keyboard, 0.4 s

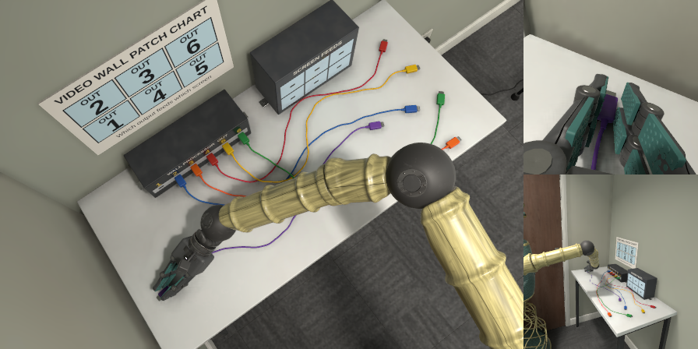R -330 1155 95, -64 48 -60, -69 0 73, 19. Base. Camera 1185, -7 94 32, 100 8 0

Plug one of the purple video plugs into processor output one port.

> r22 w7 e3 x19
